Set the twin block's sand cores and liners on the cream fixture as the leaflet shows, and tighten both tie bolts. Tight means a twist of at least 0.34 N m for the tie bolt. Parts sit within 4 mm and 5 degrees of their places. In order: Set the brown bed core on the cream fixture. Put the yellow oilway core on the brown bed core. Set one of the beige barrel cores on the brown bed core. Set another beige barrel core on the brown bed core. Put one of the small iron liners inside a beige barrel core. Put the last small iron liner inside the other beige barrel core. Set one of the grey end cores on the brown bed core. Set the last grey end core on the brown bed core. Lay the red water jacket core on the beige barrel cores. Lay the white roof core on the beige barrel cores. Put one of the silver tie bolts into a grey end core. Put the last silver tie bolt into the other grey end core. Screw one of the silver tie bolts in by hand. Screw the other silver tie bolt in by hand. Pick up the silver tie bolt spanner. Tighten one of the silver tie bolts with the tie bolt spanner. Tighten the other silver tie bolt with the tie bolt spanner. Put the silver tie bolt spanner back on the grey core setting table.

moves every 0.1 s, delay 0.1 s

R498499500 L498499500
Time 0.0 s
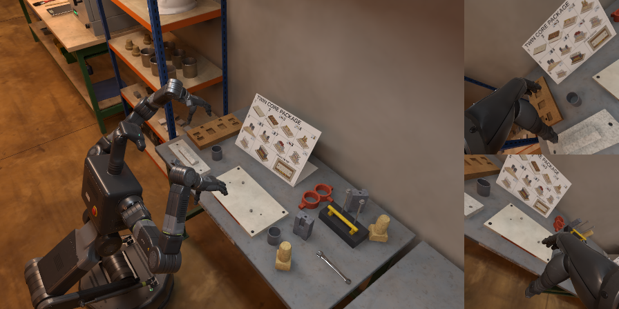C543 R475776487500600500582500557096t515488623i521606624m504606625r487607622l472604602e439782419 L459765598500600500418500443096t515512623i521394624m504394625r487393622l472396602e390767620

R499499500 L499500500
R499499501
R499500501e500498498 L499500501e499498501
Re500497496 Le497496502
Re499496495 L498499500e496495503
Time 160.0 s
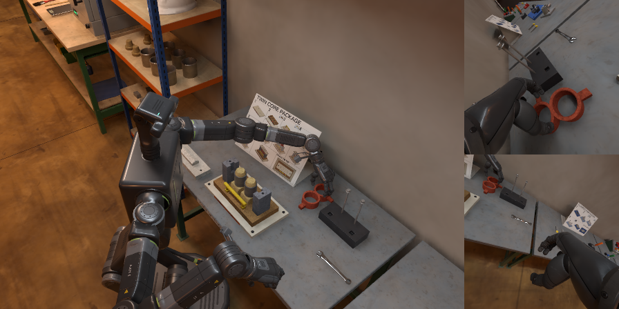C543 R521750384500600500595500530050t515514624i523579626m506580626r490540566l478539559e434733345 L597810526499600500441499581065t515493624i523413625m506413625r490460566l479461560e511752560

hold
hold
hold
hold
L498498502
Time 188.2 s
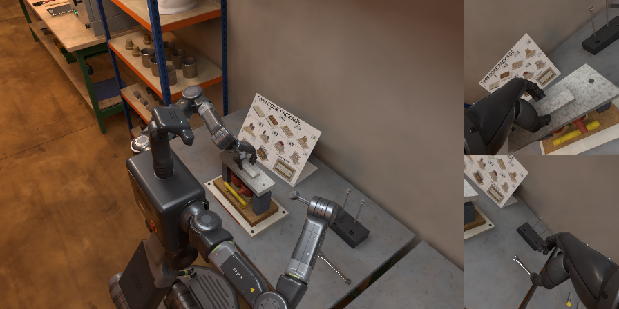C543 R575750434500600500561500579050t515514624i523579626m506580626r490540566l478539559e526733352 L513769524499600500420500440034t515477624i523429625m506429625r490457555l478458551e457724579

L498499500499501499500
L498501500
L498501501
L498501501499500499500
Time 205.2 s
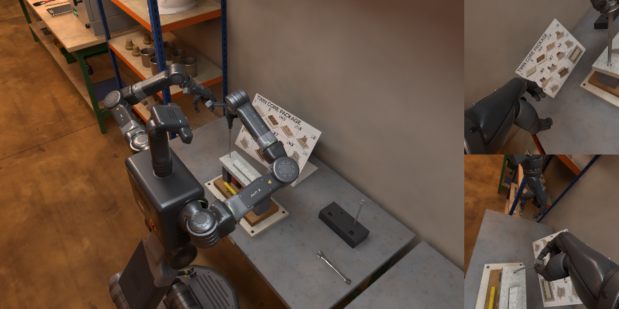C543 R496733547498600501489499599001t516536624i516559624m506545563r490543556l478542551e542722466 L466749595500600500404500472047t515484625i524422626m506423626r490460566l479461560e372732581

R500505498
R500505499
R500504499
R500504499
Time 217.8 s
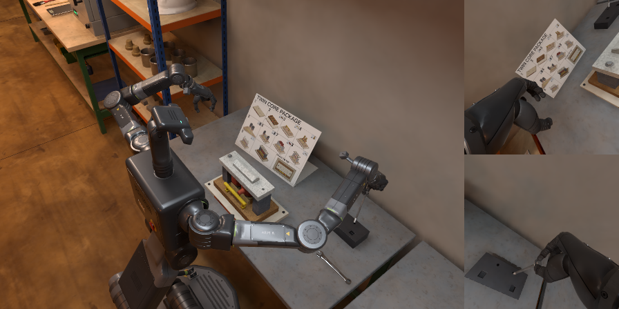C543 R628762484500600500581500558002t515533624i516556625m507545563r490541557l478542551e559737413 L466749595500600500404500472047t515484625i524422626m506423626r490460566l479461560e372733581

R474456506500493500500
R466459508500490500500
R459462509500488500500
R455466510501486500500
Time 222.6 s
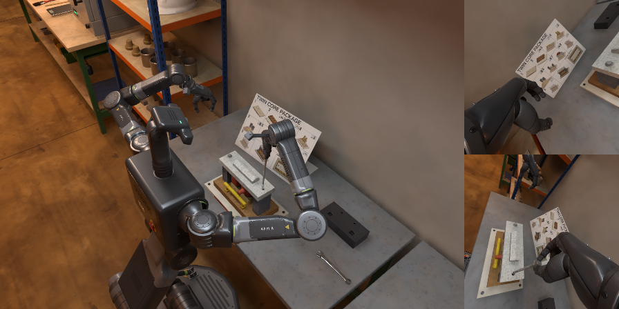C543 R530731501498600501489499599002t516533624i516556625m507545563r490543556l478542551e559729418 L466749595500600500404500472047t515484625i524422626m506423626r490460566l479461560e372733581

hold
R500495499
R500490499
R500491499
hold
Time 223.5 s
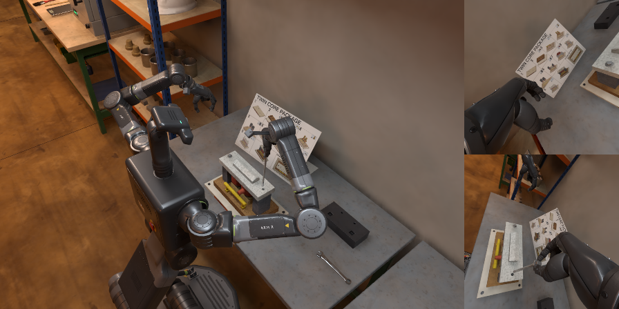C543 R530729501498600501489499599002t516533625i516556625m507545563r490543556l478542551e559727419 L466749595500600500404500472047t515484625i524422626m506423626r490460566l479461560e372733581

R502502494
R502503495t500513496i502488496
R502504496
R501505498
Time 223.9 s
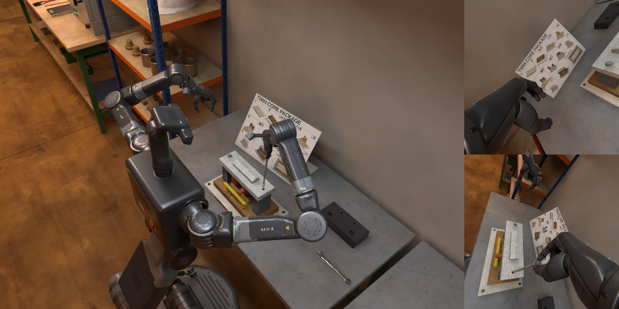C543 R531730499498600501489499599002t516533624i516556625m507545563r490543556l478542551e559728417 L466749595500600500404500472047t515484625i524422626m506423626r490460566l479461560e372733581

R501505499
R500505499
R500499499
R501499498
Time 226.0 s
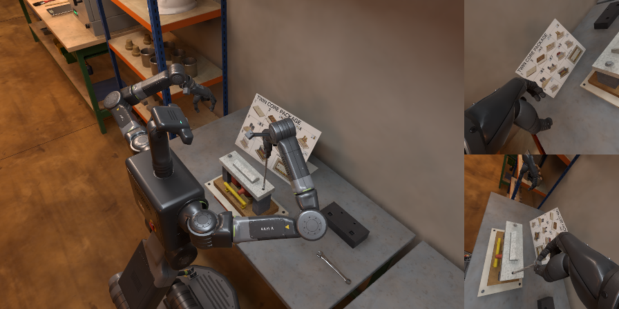C543 R531730500498600501489499599002t515533624i516556625m507545563r490543556l478542551e559728418 L466749595500600500404500472047t515484625i524422626m506423626r490460566l479461560e372733581

R501505499
R500505499
R500505499
R500505499
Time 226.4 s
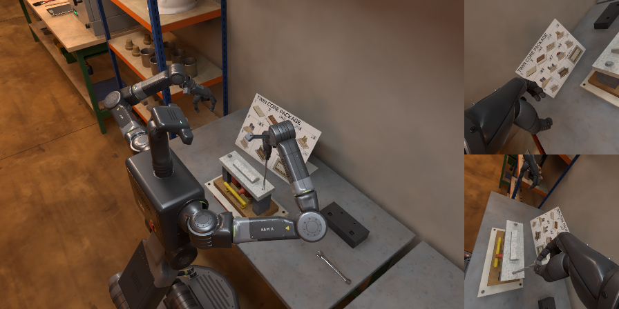C543 R530732500498600500489499599002t515533624i516556625m507545563r490543556l478542551e559730418 L466749595500600500404500472047t515484625i524422626m506423626r490460566l479461560e372733581

R501505498
R501505498
R500505498
R500505499
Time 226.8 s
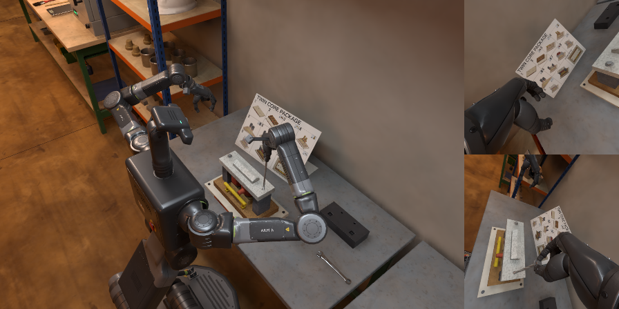C543 R531735500498600501489499599002t515533624i516556625m507545563r490543556l478542551e559731417 L466749595500600500404500472047t515484625i524422626m506423626r490460566l479461560e372733581

R500504499
R500505499
R500505499
R501505498
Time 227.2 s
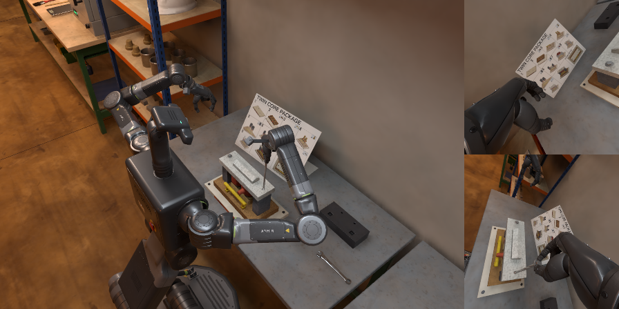C543 R530737500498600501489499599002t515533624i516556625m507545563r490543556l478542551e559733416 L466749595500600500404500472047t515484625i524422626m506423626r490460566l479461560e372733581

R501503498
hold
hold
Rt502513496
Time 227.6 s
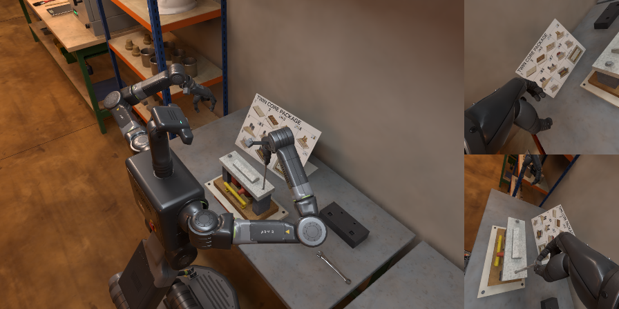C543 R530739500498600501489499599002t515533624i516556625m507545563r490543556l478542551e559734416 L466749595500600500404500472047t515484625i524422626m506423626r490460566l479461560e372733581

hold
R500501499
R500510498501500499500
R499521497
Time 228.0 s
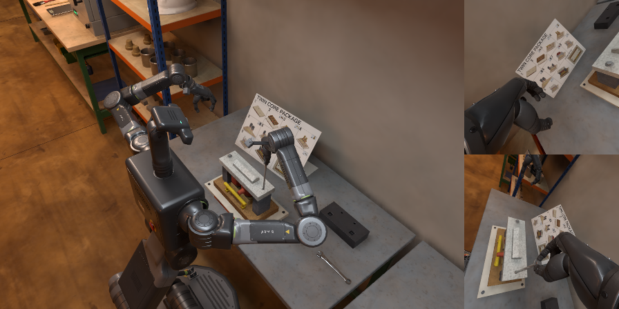C543 R530739500498600501489499599002t515533624i516556625m507545563r490543556l478542551e559734416 L466749595500600500404500472047t515484625i524422626m506423626r490460566l479461560e372733581

R499529496
R499533497501500499500
R499535498502500499500
R499534498
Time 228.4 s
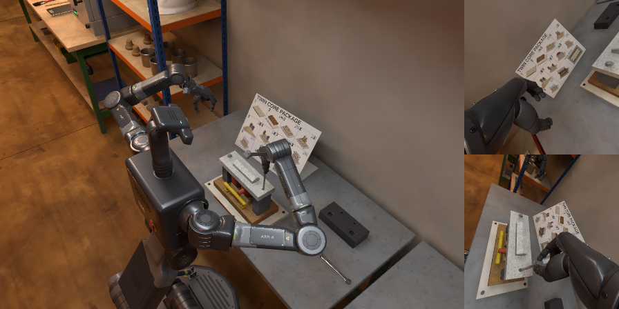C543 R530752500499600502489498599002t515533624i516556625m507545563r490543556l478542551e559741411 L466749595500600500404500472047t515484625i524422626m506423626r490460566l479461560e372733581

R500530498
R500525498
R500514499
hold
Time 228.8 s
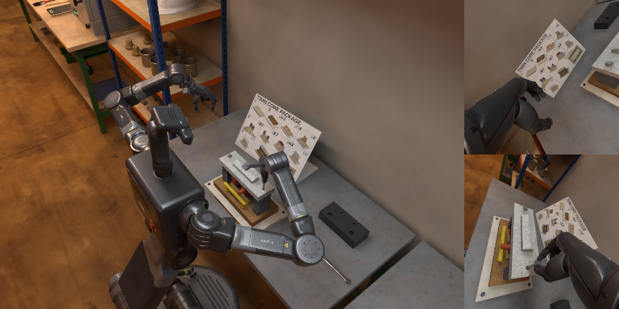C543 R530764499499600503489497599002t515533624i516556625m507545563r490543556l478542551e557748407 L466749595500600500404500472047t515484625i524422626m506423626r490460566l479461560e372733581

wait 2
R501500498
R501503498
R501505499
R500505499
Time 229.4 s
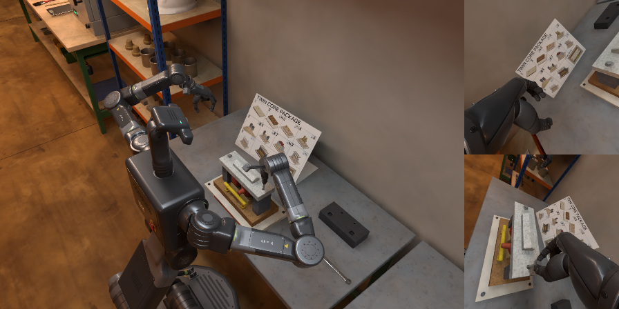C543 R530765499499600503489497599002t515533624i516556625m507545563r490543556l478542551e557749406 L466749595500600500404500472047t515484625i524422626m506423626r490460566l479461560e372733581

R500505499
R500505499
R500506499
R500505499
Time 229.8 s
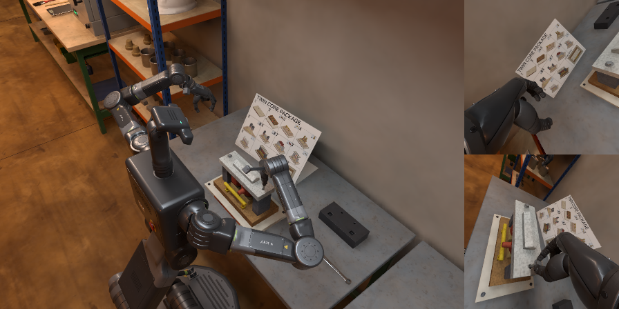C543 R530768499499600503489497599002t515533624i516556625m507545563r490543556l478542551e557751406 L466749595500600500404500472047t515484625i524422626m506423626r490460566l479461560e372733581

R501505498
R501505499
R500505499
R500505499
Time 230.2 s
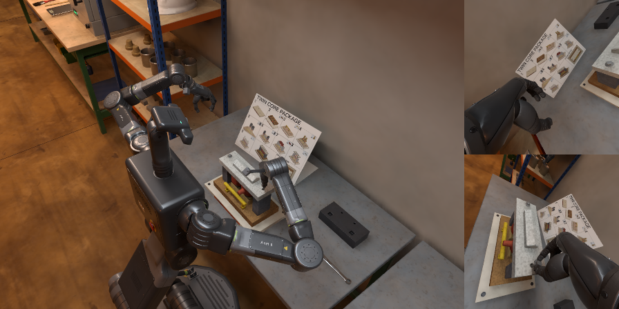C543 R530770499499600503489497599002t515533624i516556625m507545563r490543556l478542551e556752405 L466749595500600500404500472047t515484625i524422626m506423626r490460566l479461560e372733581

R500505499
R501505499
R501505498
R500505498
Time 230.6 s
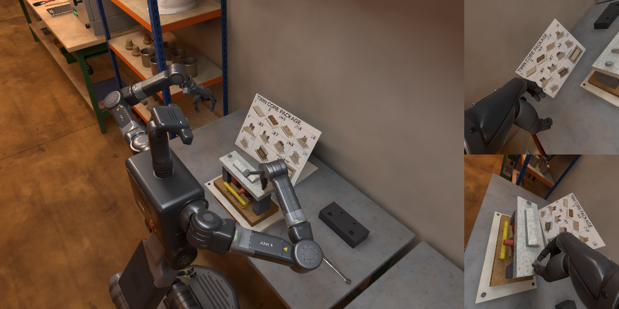C543 R530773500499600503489497599002t515533624i516556625m507545563r490543556l478542551e556753405 L466749595500600500404500472047t515484625i524422626m506423626r490460566l479461560e372733581

R500506499
R500506499
R501504499
Rt502512496
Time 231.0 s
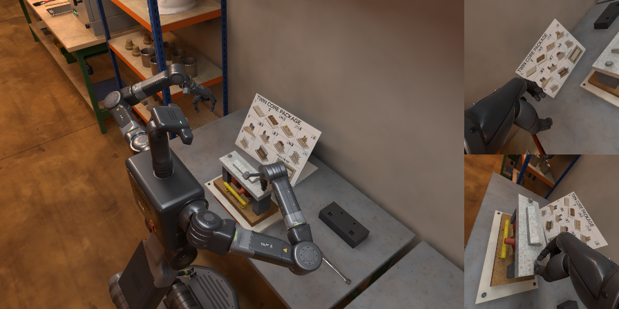C543 R530775500499600503489497599002t515534624i516556625m507545563r490543556l478542551e555755404 L466749595500600500404500472047t515484625i524422626m506423626r490460566l479461560e372733581

R501499499
hold
hold
hold
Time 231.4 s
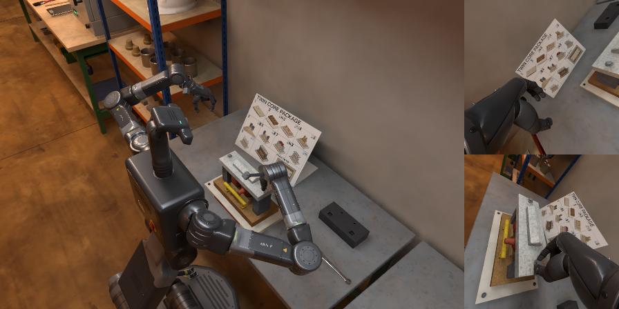C543 R530775500499600503489497599002t515534624i516556625m507545563r490543556l478542551e556755404 L466749595500600500404500472047t515484625i524422626m506423626r490460566l479461560e372733581

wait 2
Li500499500m500501499
Lt500506501i498492501m499510495
Lt500516501i495482501m499526479
Lt500524499i494476499m500532460
Lt501522498i494481497m501521461
Lm501509473
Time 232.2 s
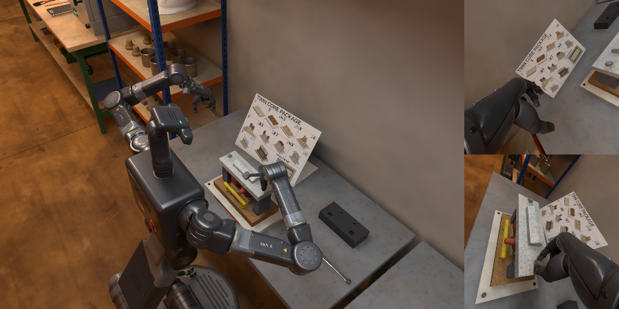C543 R530775500499600503489497599002t515534624i516556625m507545563r490543556l478542551e556755404 L466749595500600500404500472057t514498626i519405627m505448605r490460566l479461560e372733581

Lm501501488
Lm500501494
Li499499500m500500496
L502494496500498500500t499491501i499505501
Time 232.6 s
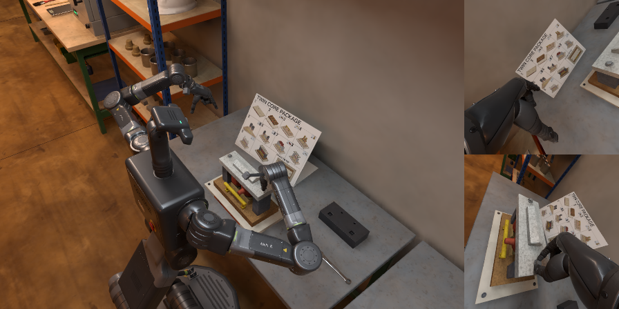C543 R530775500499600503489497599002t515534624i516556625m507545563r490543556l478542551e556755404 L466749595500600500404500472071t515512623i516395624m506456577r490460566l479461560e372733581

L505485491500496500500t499485501i499511501
L512480481500493500500t500484501i500512501
L520480468500490500500t500487500i500509499
L527484459500488500500t500487500i500509499
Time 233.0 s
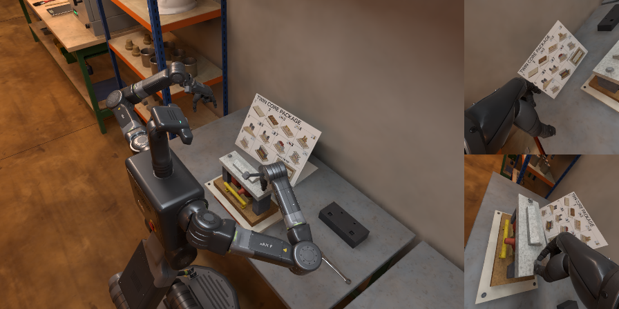C543 R530775500499600503489497599002t515534624i516556625m507545563r490543556l478542551e556755404 L468744591500600500406500466053t515498624i515406626m506456575r490460566l479461560e376732583

L530490456500487500500t500485500i500512500
L531496456500486501500t500486500i500513500
L531501455500485501500t500490500i500513500e556483512
L530506454500485500500t500492500i500512500
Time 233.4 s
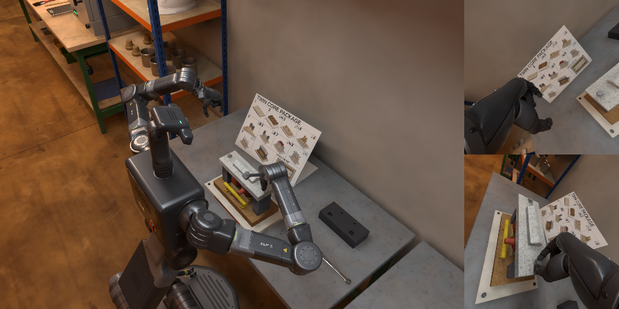C543 R530775500499600503489497599002t516534624i516557625m507545563r490543556l478542551e556755404 L479740574500600500414500450030t515482624i515419625m506456575r490460566l479461560e394728589

L528510454500484500500t500492500i500512500
L524518457499484500500t501498499i501505499m500500499e554480498
L519527463499484500500t502483495i503517495m500500497r500500498l500499498e543475493
L513537471500484499500t500498500i500503500m500499500r499500500l500499500e534478492
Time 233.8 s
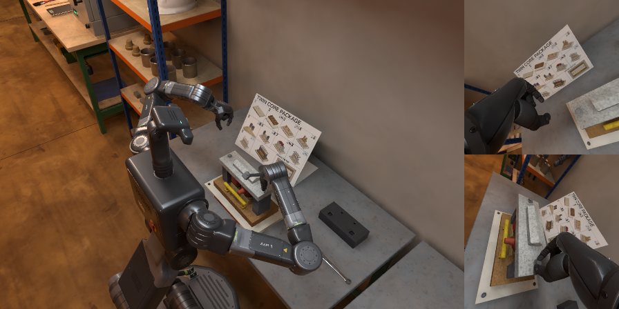C543 R530775500499600503489497599002t516534624i516556625m507545563r490543556l478542551e556755404 L491745556499600500427500432014t515473624i515433625m506457574r490460566l479461560e418721591

L508545480500485499500t500492499i500508499m500500499r500500499l500500499e530490493
L503544489499487500500t502483494i502517494m500500498r500499498l500500498e522497495
L501537495499490500500t500502501i499498501m500500501r500500501l500500501e516502497
Rt500511497i502487495 L500523498500494500500t499508503i498491503m500500502l500500501e510504499
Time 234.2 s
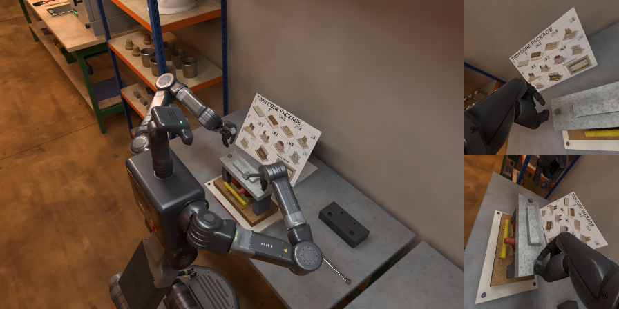C543 R530775499499600503489497599002t516534624i516557625m507545563r490543556l478542551e556755404 L495762547500600500443500418000t516463622i517444623m506456572r490460565l479461558e431715588

Lm500500502r500500502
L499501499t499506501m500500501
Lt500502500
L500499499
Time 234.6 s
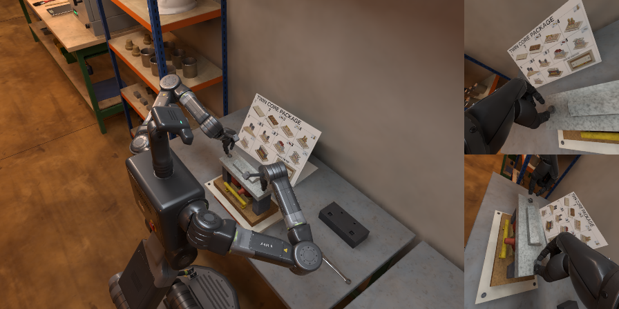C543 R530775500499600503489497599002t516534624i516556625m507545563r490543556l478542551e556755404 L495769547500600500447500415009t515470625i515436626m506456574r490460566l478461559e434716588

hold
hold
L500499500
hold
L500500500
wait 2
